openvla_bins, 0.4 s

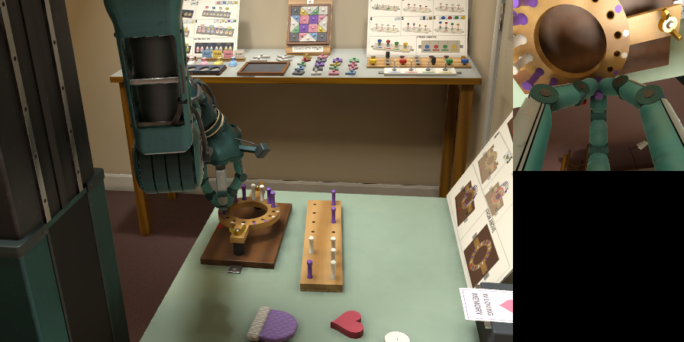R -67 60 1160, 4 91 40, -81 27 -52, 1, tips 0 -9 151, 8 4 151, -7 4 152. Base. Camera 595, -5 -92 -40

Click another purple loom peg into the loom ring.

128 125 127 128 128 128 0 128 112 137 147 139 142 108 139 143 128 128 128
